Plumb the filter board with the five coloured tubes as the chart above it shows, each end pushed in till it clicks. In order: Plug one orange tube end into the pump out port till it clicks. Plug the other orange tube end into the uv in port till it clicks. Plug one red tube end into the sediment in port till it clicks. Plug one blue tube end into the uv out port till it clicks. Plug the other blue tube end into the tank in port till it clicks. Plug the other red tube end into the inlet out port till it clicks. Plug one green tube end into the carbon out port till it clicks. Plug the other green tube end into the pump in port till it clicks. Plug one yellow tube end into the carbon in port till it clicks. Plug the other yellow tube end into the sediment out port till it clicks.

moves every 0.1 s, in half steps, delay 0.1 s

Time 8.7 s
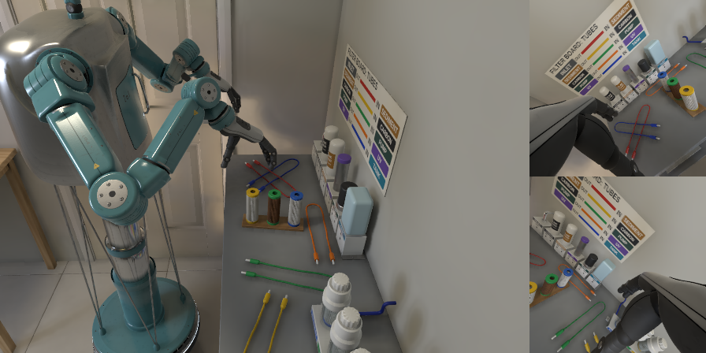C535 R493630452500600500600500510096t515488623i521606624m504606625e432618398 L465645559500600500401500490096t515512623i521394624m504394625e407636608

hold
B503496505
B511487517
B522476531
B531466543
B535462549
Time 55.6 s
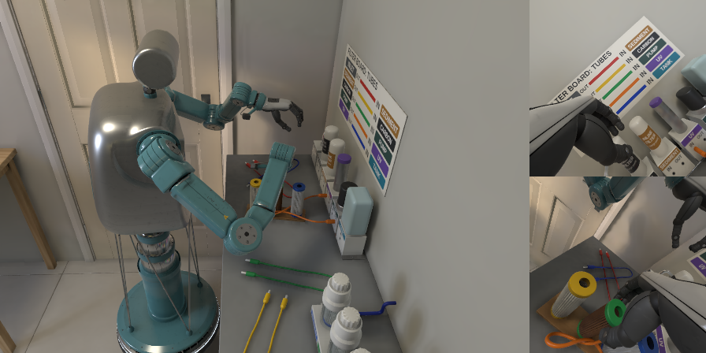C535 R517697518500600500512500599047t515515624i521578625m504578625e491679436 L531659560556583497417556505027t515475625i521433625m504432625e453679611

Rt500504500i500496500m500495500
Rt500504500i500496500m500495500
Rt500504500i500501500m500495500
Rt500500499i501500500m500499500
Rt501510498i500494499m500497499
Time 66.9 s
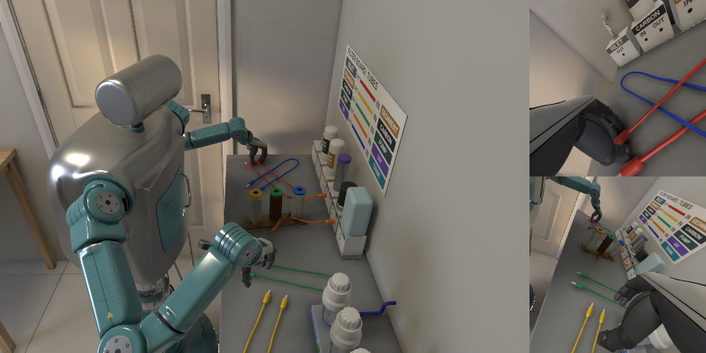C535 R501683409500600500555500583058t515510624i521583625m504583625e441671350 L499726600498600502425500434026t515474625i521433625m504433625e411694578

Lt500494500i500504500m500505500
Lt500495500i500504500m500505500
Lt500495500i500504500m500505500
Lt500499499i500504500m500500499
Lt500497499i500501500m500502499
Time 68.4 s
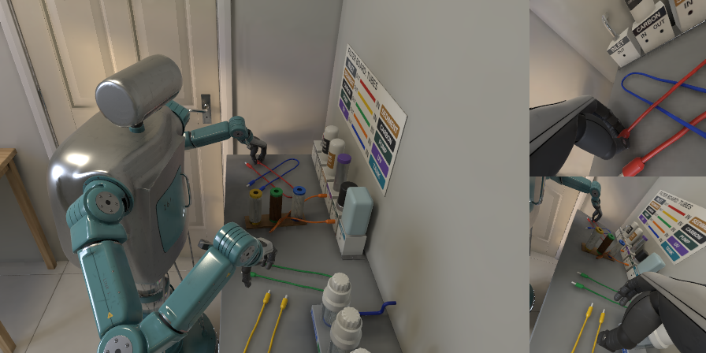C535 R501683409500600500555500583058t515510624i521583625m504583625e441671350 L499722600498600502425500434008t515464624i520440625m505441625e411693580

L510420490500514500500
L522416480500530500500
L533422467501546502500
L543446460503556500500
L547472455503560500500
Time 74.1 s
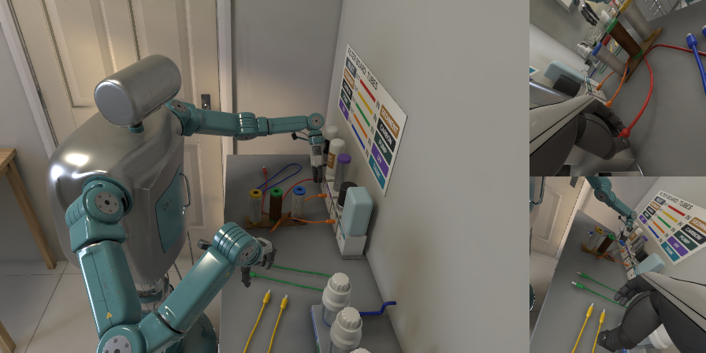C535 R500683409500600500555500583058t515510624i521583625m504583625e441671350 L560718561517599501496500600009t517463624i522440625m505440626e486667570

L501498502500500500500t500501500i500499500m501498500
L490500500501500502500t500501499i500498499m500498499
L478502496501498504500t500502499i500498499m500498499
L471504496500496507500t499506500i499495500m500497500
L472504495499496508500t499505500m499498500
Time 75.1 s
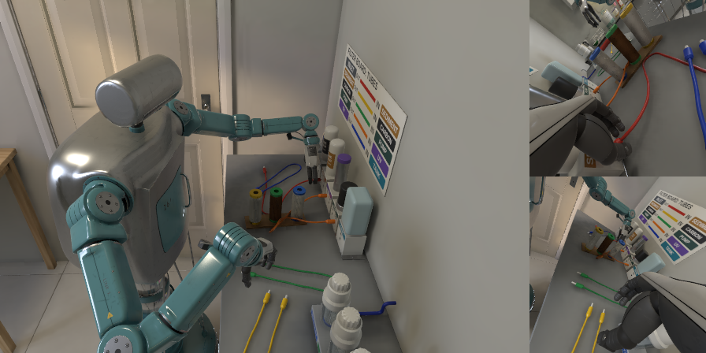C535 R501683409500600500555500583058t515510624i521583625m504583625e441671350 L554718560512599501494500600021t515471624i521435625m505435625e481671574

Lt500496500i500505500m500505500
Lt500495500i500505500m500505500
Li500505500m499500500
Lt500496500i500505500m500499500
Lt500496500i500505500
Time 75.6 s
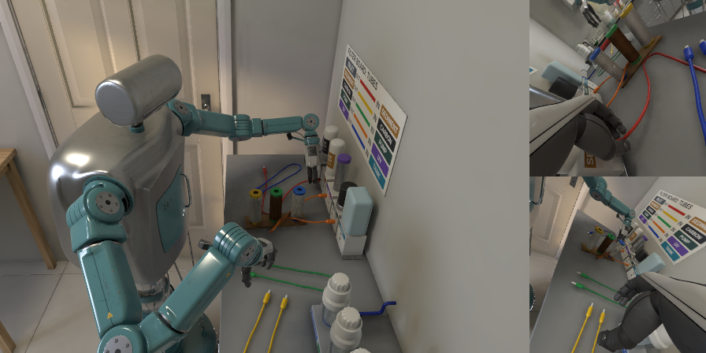C535 R501683409500600500555500583058t515510624i521583625m504583625e441671350 L554718560512599501494500600010t515466624i521442625m504440626e481671574

Lt500496500i500505500
Lt500496500i500506500
Lt500494500i500507499
Lt500493500i500508498
Lt500492499i499505498
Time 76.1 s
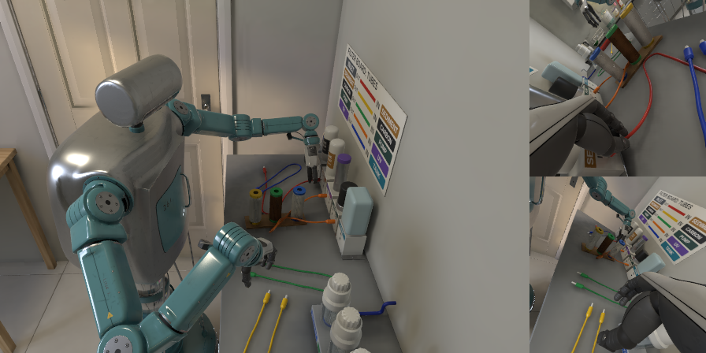C535 R501683409500600500555500583058t515510624i521583625m504583625e441671350 L554718560512599501494500600005t515463625i522446627m504439626e481671574

Lt500487495i498511496m500505498
Lt502475490i497518493m500509497
L500502500t504465482i497524488m500511495
Lt503468485i496521490m500508497
Lt501472489i495516493m500505498
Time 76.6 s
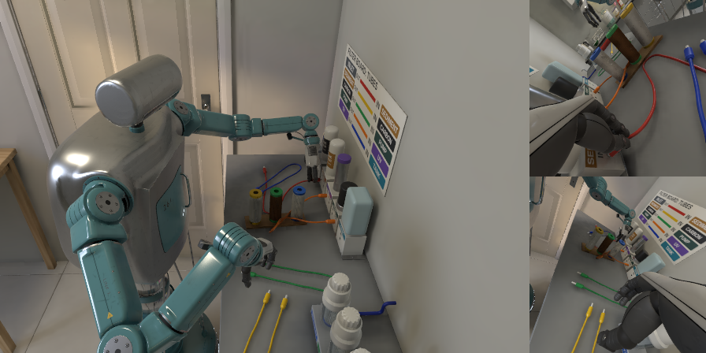C535 R501683409500600500555500583058t515510624i521583625m504583625e441671350 L554718560513599501493500600000t516462626i524450625m504444624e481671574

L503500500t502473489i496518492
L508498501t503475490i497517493m501505498
L513496501t502479493i497514495m501504499
L514494500t501485495i497510496m500502499
L519494499t501488496i498508497m500501500
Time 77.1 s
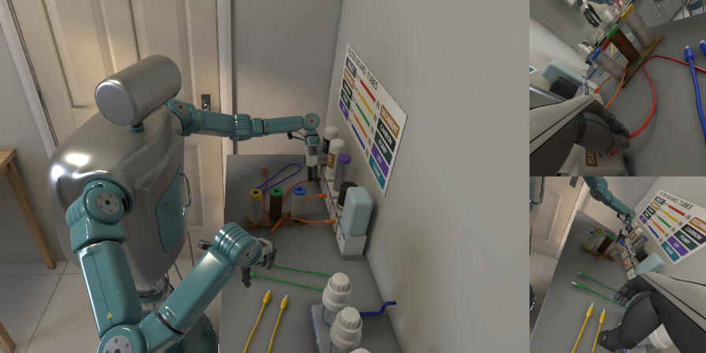C535 R500683409500600500555500583058t515510624i521583625m504583625e441671350 L554718560511599501494500600001t515462626i522449626m504443625e482670573

L523494498
L518498497
L513502498
hold
hold
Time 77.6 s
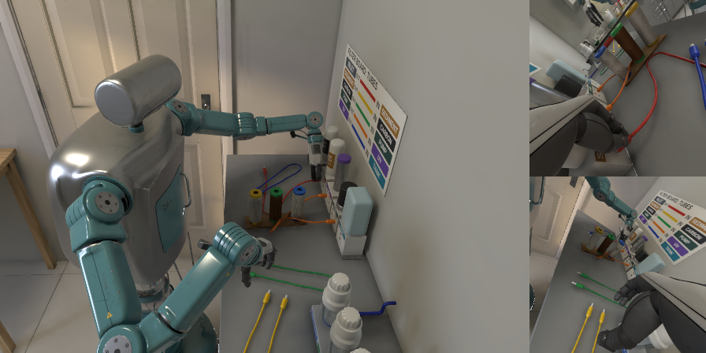C535 R501683409500600500555500583058t515510624i521583625m504583625e441671350 L557716560512599501493500600000t516459625i521450626m504444625e485668571

hold
L503502498t500493498i499505498m500499500
L500500497t500501499i500497500m500496500
Lt500509500i500486502m500493501
L499502498t500512500i500483501m500492501
L494506499t500512500i500488499
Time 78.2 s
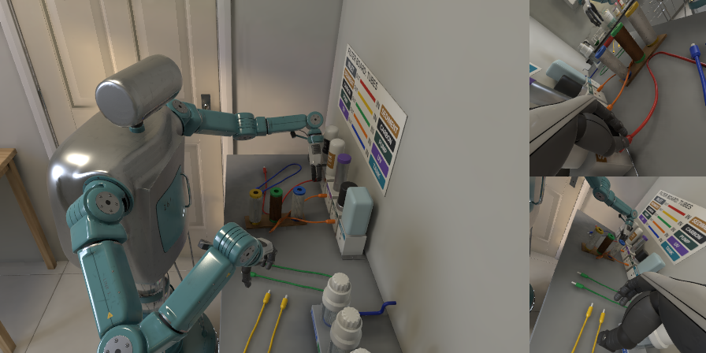C535 R501683409500600500555500583058t515510624i521583625m504583625e441671350 L557716560512599501493500600008t515464624i521442627m504439625e485668571

L487512499t500506500i500496499
L483516500t500502500i500500499
L483516500
Lt500499500
L496504498
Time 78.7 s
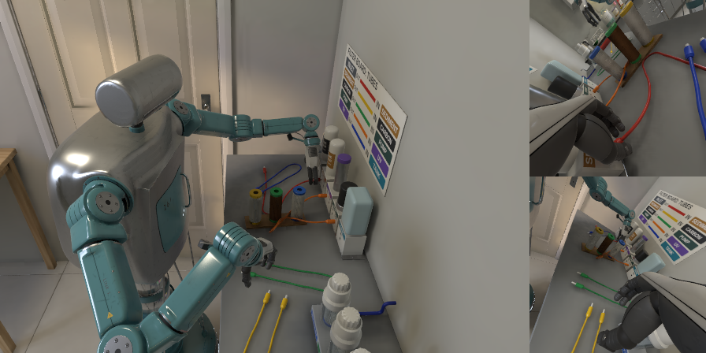C535 R501683409500600500555500583058t515510624i521583625m504583625e441671350 L554719560512599501493500600022t515472625i521435625m504435626e481671574

hold
Lt500494500i500504500m500506500
hold
Lt500495500i500504500m500506500
Lt500495499i500505500m500506499
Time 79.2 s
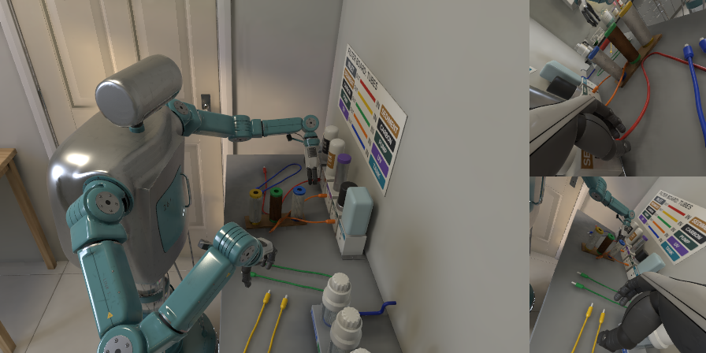C535 R501683409500600500555500583058t515510624i521583625m504583625e441671350 L554719560512599501494500600012t515466625i521439625m504440626e481672574

Lt500495499m500506499
Lt500495500i500505500m500501499
Li500505500
Lt500495500i500505500m500500499
Lt500493499i500506499
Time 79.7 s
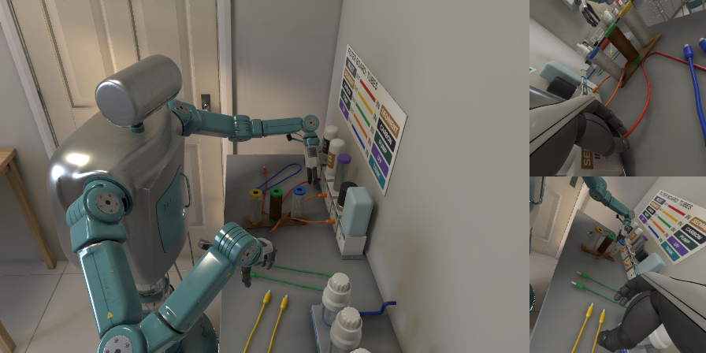C535 R501683409500600500555500583058t515510624i521583625m504583625e441671350 L554719560512599501494500600006t515463625i521445626m504441626e481672574

Lt500491499i500507499
Lt500495499i500505499
Lt501486495i499509496m500505498
Lt502476491i498515494m500508497
Lt503465485i498519491m501510496
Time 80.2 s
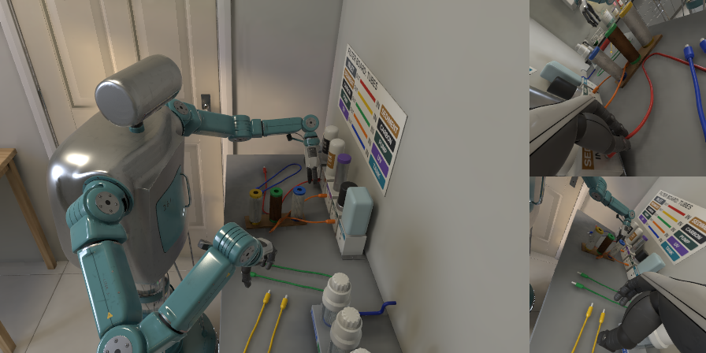C535 R501683409500600500555500583058t515510624i521583625m504583625e441671350 L554719559512599501494500600004t515465626i521449626m504443625e481672574

L502500503t504461482i497521489m501510495
L507498503
L511496502
L516494501
L518492502m500511495
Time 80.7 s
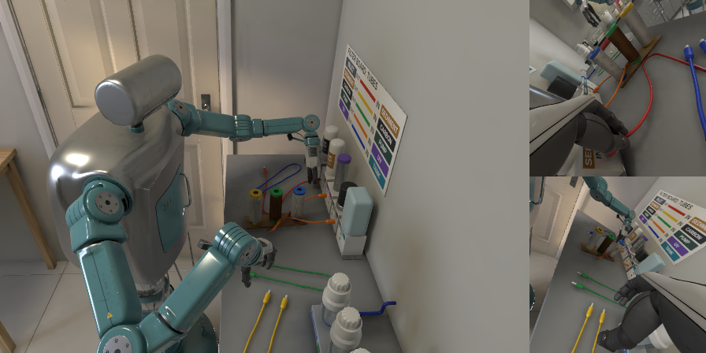C535 R501683409500600500555500583058t515510624i521583625m504583625e441671350 L554719560511599501494500600002t516462626i523446627m505443625e482671573

L521490502
L523492501
L523492501
L522494500
hold
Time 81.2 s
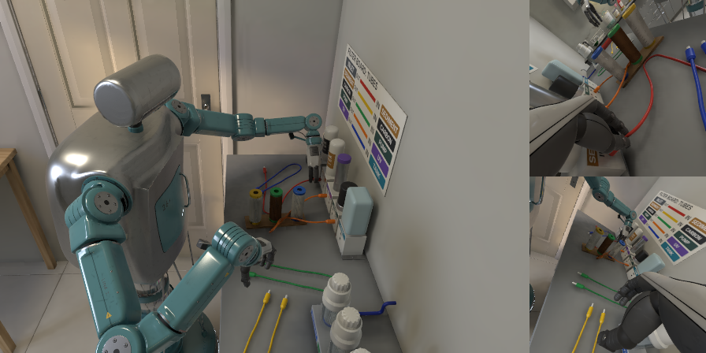C535 R500683409500600500555500583058t515510624i521583625m504583625e441671350 L556718560511599501494500600003t517462626i523446627m505443625e485669571

hold
hold
hold
L504500499t503465483i496523489m500511495
L496502501t501475489i497515493m500506497
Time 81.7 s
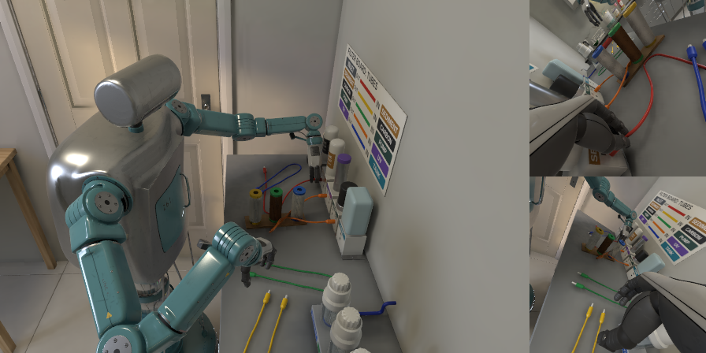C535 R500683409500600500555500583058t515510624i521583625m504583625e441671350 L556718560511599501494499600003t517462626i523446627m505443625e485669571

L496504501t500496496i498499498m500497499
L496498501t499511499i499488499m500490500
L487474499t499513499i499486499m500490500
L473448497500502500500t500513500i499487500
L442436494500510500500t500506500i500495500
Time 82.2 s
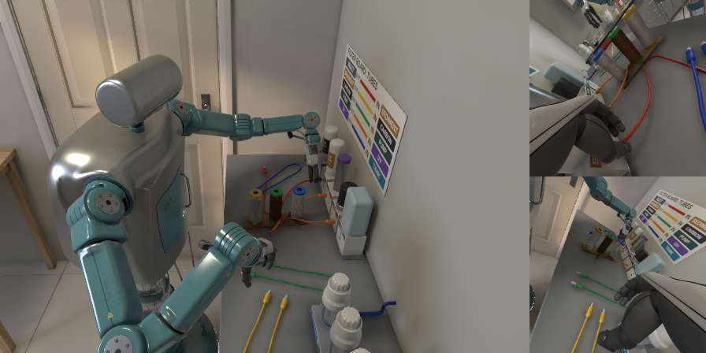C535 R501683409500600500555500583058t515510624i521583625m504583625e441671350 L553713560512599501494500600026t515474624i521432625m504432625e480670576

L415440491500520500500t500501500
L417458490500536503500i500501500
L436476486500554503500
L455490485500562503500e514480502
L462494485501564504500e519468503
